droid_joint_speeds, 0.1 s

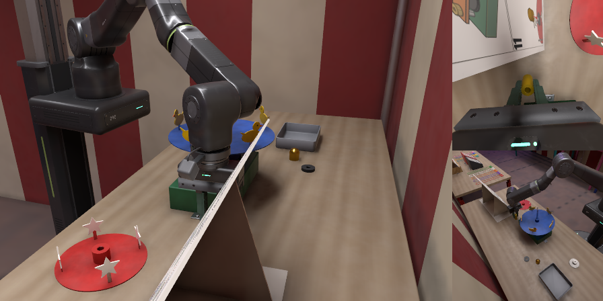R joints 26 77 39 0 64 -125, 670 -375 37, 0 0 -100, -99 -15 0, 22. Torso joints 498. Base. Camera 959 -911 426, -40 83 -38, 90 43 -1

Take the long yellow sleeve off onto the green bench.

[0.00, 0.01, -0.02, 0.00, 0.01, 0.00, 0.58, 0.000, 0.000, 0.000, 0.00]
